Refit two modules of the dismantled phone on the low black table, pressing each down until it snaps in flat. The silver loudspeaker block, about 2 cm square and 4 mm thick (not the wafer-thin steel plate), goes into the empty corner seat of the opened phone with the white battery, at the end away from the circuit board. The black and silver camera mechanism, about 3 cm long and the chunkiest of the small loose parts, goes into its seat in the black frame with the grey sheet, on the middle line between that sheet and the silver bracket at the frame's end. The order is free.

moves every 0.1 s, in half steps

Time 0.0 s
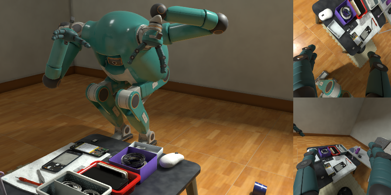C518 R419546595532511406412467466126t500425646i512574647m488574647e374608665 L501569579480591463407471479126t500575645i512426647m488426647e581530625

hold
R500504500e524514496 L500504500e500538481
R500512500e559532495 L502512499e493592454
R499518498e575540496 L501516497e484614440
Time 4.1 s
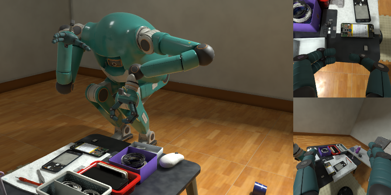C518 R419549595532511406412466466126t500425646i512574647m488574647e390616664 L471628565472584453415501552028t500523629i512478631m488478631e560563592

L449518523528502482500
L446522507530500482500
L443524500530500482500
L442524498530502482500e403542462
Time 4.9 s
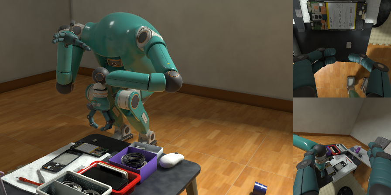C518 R419549595532511406412467466126t500425646i512574647m488574647e390616664 L448639570497600493416501555028t500523629i512478631m488478631e525588579

L476510497511500494500
L485508499507500496500
L492504501
hold
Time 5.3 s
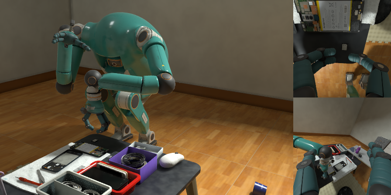C518 R419549595532511406412467466126t500425646i512574647m488574647e390616664 L445640570501600499417501555028t500523629i512478631m488478631e519589578

hold
L500510500
L496520501
L494526502503500501500
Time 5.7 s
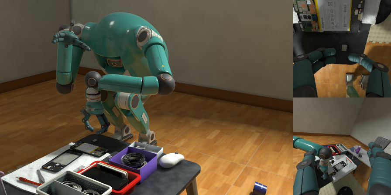C518 R419549595532511406412467466126t500425646i512574647m488574647e390616664 L444642570500600499417501555028t500523629i512478631m488478631e518590579

L492530503
L494530502
L496528501
L498524501
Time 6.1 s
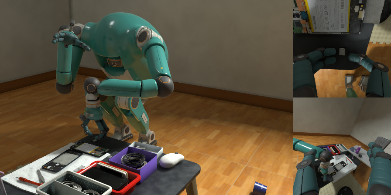C518 R419549595532511406412467466126t500425646i512574647m488574647e390616664 L443649570500600500417500555028t500523629i512478631m488478631e517593580

L500520500
L500514500
L500508500
hold
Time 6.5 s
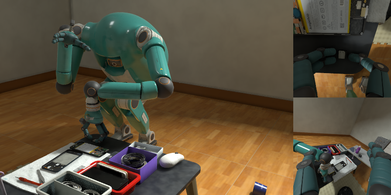C518 R419549595532511406412467466126t500425646i512574647m488574647e390616664 L443652571500600500417500555028t500523629i512478631m488478631e517594581

hold
L500500500
hold
Lt500497500i500504500m500504500
Lt500496500i500505500m500505500
Lt500496500i500505500m500505500
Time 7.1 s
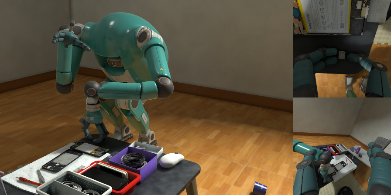C518 R419549595532511406412467466126t500425646i512574647m488574647e390616664 L443652571500600500417500555021t500520630i512482631m488482631e517594581

Lt500497500i500505500m500505500
Lt500497500i500505500m500505500
Lt500497500i500505500m500505500
Lt500496500i500505500m500505500
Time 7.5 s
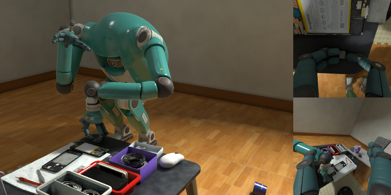C518 R419549595532511406412467466126t500425646i512574647m488574647e390616664 L443652571500600500417500555015t500518630i512486631m488486631e517594581

Lt500499499i500501499m500501499
Lt500497497i500502498m500502498
hold
Lt500495498i500504499m500504499
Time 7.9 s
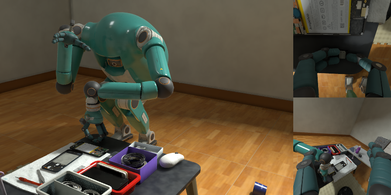C518 R419549595532511406412467466126t500425646i512574647m488574647e390616664 L443652571500600500417500555014t500518630i512487631m488487631e517594581

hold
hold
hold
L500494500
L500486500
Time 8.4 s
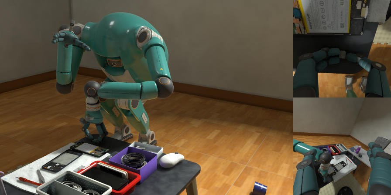C518 R419549595532511406412467466126t500425646i512574647m488574647e390616664 L443652571500600500417500555014t500518630i512487631m488487631e517594581

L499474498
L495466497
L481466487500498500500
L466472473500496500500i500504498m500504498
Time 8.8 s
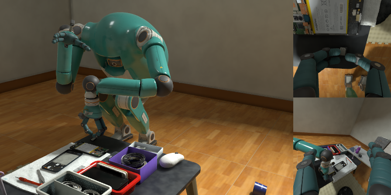C518 R419549595532511406412466466126t500425646i512574647m488574647e390616664 L441645569500600500416500555008t500514629i512489630m488489630e515592579

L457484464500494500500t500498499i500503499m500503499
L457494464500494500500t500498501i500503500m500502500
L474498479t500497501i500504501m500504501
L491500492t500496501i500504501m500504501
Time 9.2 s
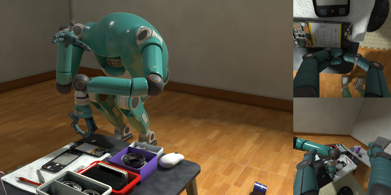C518 R419549595532511406412467466126t500425646i512574647m488574647e390616664 L433643563500600501414500552002t500512629i512493630m488492630e506591577

L499500498t500496501
Lt500496500m500502500
Lt500498500m500500499
L508502506500504500500t500502500i500497500m500497500
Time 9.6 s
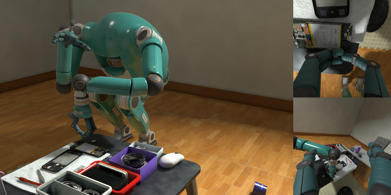C518 R419549595532511406412467466126t500425646i512574647m488574647e390616664 L433643563500600500414500552000t500507629i512496631m488495630e506591577

L522504516500508500500t500508500i500490500m500490500
L531506524500512500500t500514501i500485500m500485500
L534508527500514500500t500513500i500486500m500486500
L530506522500510500500
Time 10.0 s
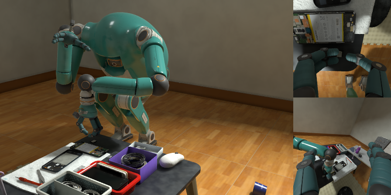C518 R419549595532511406412467466126t500425646i512574647m488574647e390616664 L439644567500600500419500559020t500520630i512483631m488482630e513591578

L520504515500508500500
L509502508t500501500
hold
hold
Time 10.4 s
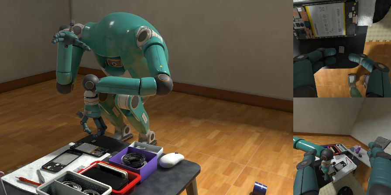C518 R419549595532511406412467466126t500425646i512574647m488574647e390616664 L442645569500600500421500561028t500523630i512478631m488478630e516590578

L500500500
hold
L500506500
L502514499501500497500
L502522499
L499526498
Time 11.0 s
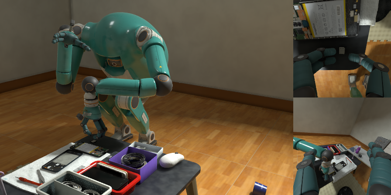C518 R419549595532511406412467466126t500425646i512574647m488574647e390616664 L442647569501600500421500561028t500523630i512478631m488478630e516591579

L500524500
L500520500
L500514500
L500510500
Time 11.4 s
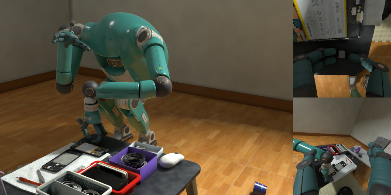C518 R419549595532511406412467466126t500425646i512574647m488574647e390616664 L442652569501600500421500561028t500523630i512478631m488478630e516593580

hold
L500502500
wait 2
Lt500497500i500502500m500501500
Lt500494500i500505500m500505500
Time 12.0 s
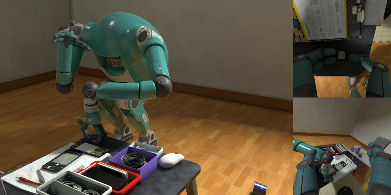C518 R419549595532511406412467466126t500425646i512574647m488574647e390616664 L442653569501600500421500561027t500522630i512479631m488478630e516593580

hold
Lt500496500i500505500m500505500
Li500505500m500505500
Lt500498500i500505500m500505500
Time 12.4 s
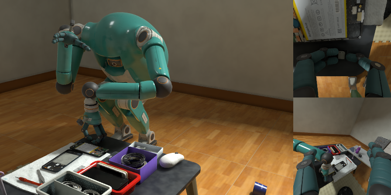C518 R419549595532511406412467466126t500425646i512574647m488574647e390616664 L442653569501600500421500561016t500517630i512484631m488484631e516593580

Lt500502500i500501500m500501500
Lt500499498i500501499m500501499
Lt500498497i500502498
Lt500498498m500501499
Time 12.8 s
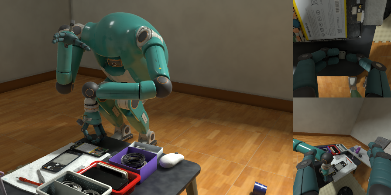C518 R419549595532511406412467466126t500425646i512574647m488574647e390616664 L442652569501600500421500561015t500518629i512486631m488485630e516593580

Lt500497499i500503499m500502499
hold
hold
L500492500
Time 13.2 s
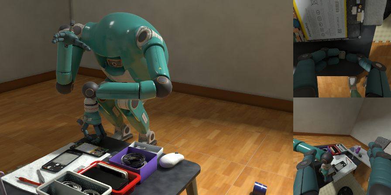C518 R419549595532511406412467466126t500425646i512574647m488574647e390616664 L442652569501600500421500561015t500517629i512486630m488485630e516593580

L500482500
L497468499
L492460494500498500500
L470466478500488500500
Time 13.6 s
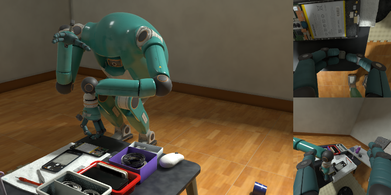C518 R419549595532511406412467466126t500425646i512574647m488574647e390616664 L441646568501600500421500561014t500517629i512486630m488485630e515591578

L448480464500480500500
L448492464500482500500
L462500473500486500500
L478508484500492500500
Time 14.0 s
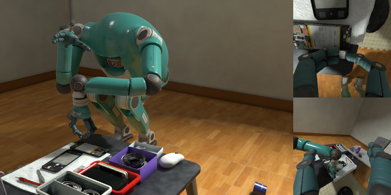C518 R419549595532511406412467466126t500425646i512574647m488574647e390616664 L431644561501600501413500550014t500517629i512486630m488485630e504590577

L492514494
L500510500498500501500
L501504502
hold
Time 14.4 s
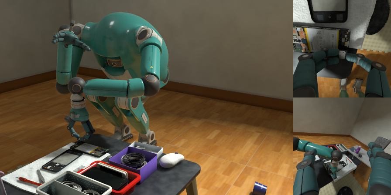C518 R419549595532511406412467466126t500425646i512574647m488574647e390616664 L430646561501600500413501549014t500517629i512486630m488485630e502591578

hold
L499506498
L499512498501502502500
L500514500501504502500
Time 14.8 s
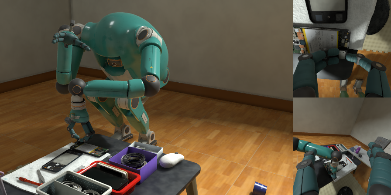C518 R419549595532511406412467466126t500425646i512574647m488574647e390616664 L430647561500600500413500550014t500517629i512486630m488485630e503591578

L500514500500504500500
L500512500
L500510500
L500508500
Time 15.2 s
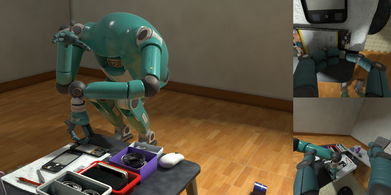C518 R419549595532511406412467466126t500425646i512574647m488574647e390616664 L430650561500600500414500551014t500517629i512486630m488485630e503592578

L500506500
L500504500
hold
hold
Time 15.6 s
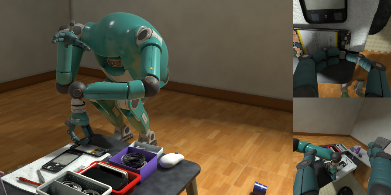C518 R419549595532511406412467466126t500425646i512574647m488574647e390616664 L430650560500600500414500551014t500517629i512486630m488486630e503592578

Lm500501500
Lt500499500i500501500
Lt500501500i500499500m500499500
Lt500502500i500498500m500497500
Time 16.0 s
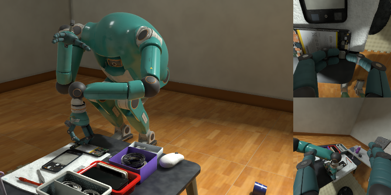C518 R419549595532511406412467466126t500425646i512574647m488574647e390616664 L430650561500600500414500551015t500518629i512486630m488485630e503592578

Lt500504500i500496500m500496500
Lm500496500
Li500496501
hold
Li500497501
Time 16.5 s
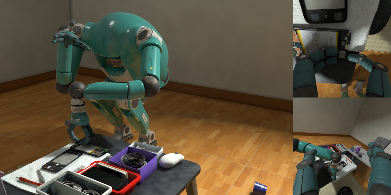C518 R419549595532511406412467466126t500425646i512574647m488574647e390616664 L430650561500600500414500551023t500522629i512482630m488481630e503592578

hold
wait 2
L502494499
L504490499497500499500
L505490496496500495500
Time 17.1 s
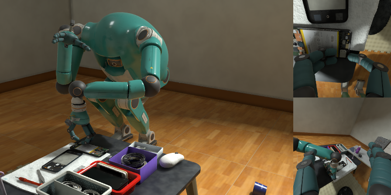C518 R419549595532511406412467466126t500425646i512574647m488574647e390616664 L430649560501600499414501551024t500522629i512480631m488481630e503592578

L508494493495500491500
L512494492494500487500
L514494491492500488500
L512496492492500490500
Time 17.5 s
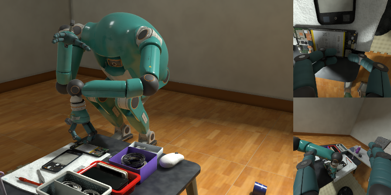C518 R419549595532511406412467466126t500425646i512574647m488574647e390616664 L433648558510599494415511551024t500522629i512480631m488481630e501590577

L511498494495500491500t500499500
L505504496498500494500
L501508497
L500508500
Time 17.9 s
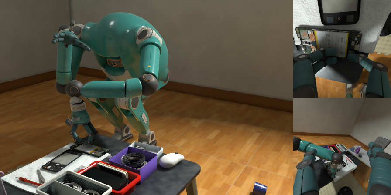C518 R419549595532511406412467466126t500425646i512574647m488574647e390616664 L434649557513599492415515551023t500521629i512480631m488481630e500590577

L500508500
L500508500
L500506500499500498500
L500506500
